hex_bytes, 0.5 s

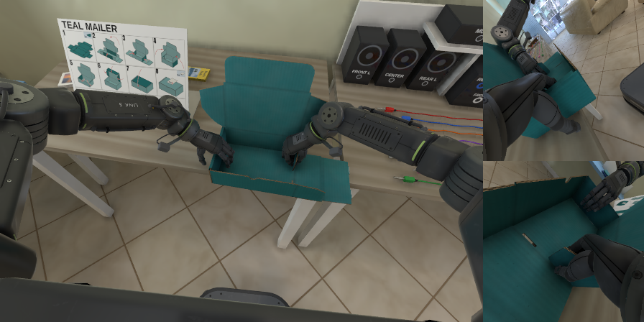R 162 582 395, 14 99 -2, -99 14 5, 0, tips 14 33 104, 18 43 104, 3 42 103, -10 39 101, -22 41 91. L -77 563 379, 13 99 -10, -97 15 17, 63, tips 13 -2 105, 18 -77 105, 3 -77 105, -11 -77 102, -22 -88 86. Base. Head 5 55. Camera 1397, 0 82 57, 100 0 0

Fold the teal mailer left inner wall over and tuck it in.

800800800800800800FFF8008008008008008008008008008008008008008008008027EE7858008008003588008008008008008008008008008008008007F0890854800800800800800
